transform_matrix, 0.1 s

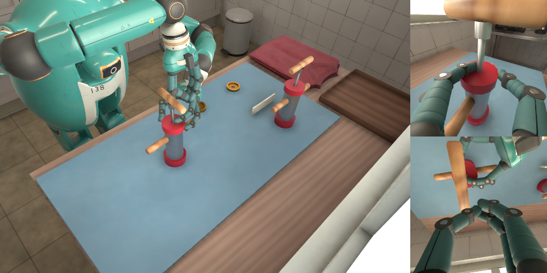R 509 -26 1151, 15 5 -99, 25 96 8, 0, tips 0 -3 143, 12 6 146, -12 4 146. L 466 -33 1039, 27 -94 -20, -96 -28 0, 46, tips 0 39 145, 12 -9 147, -12 -38 146. Base. Camera 893 -536 1683, -36 57 -73, 82 57 4
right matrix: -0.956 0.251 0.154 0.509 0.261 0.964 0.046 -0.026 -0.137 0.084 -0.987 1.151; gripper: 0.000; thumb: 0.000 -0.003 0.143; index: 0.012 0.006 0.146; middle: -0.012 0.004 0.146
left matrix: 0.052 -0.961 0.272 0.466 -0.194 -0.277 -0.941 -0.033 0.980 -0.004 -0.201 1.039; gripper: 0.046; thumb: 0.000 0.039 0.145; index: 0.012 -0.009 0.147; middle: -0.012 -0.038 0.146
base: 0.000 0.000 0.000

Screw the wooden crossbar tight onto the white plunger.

right matrix: -0.957 0.252 0.146 0.507 0.261 0.965 0.041 -0.027 -0.130 0.077 -0.988 1.152; thumb: 0.000 -0.005 0.143
left matrix: 0.049 -0.961 0.273 0.466 -0.194 -0.277 -0.941 -0.033 0.980 -0.007 -0.200 1.038; gripper: 0.031; thumb: 0.000 0.011 0.138; index: 0.012 0.013 0.135; middle: -0.012 -0.015 0.142
